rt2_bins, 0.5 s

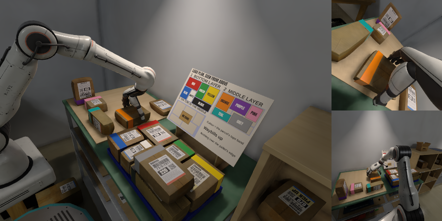R 661 -38 68, 16 -2 -99, 13 99 0, 136, tips 22 -21 172, 30 153 174, 6 154 175, -18 154 171, -40 152 143. Base. Camera 67 -735 625, 68 53 -51, 65 -76 8

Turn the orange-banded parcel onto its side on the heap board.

0 128 128 126 128 128 128 0 128 134 131 128 123 131 128 122 130 128 121 130 128 120 133 128 128 128
